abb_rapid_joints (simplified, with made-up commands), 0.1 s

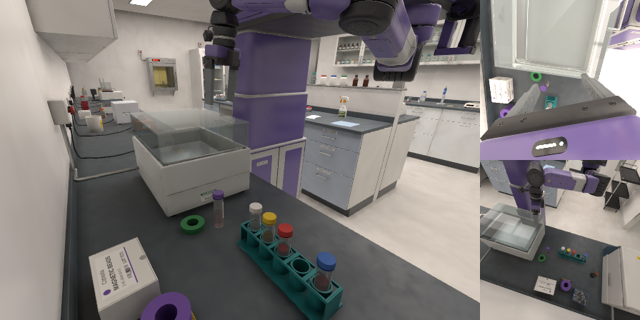R joints 74 105 85 82 76 91 2, 58 -543 368, -9 -5 -99, -36 93 -1, 94. Torso joints 559. Camera 662 -895 441, -76 54 -37, 58 82 1
MoveAbsJ [73.9,105.0,85.4,81.6,76.3,90.6,2.2], v10, fine, tool0;
g_MoveTo 94.0;
Set_torso [559.1];

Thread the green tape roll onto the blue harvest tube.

MoveAbsJ [70.6,103.2,86.4,79.6,78.2,88.5,4.0], v400, fine, tool0;
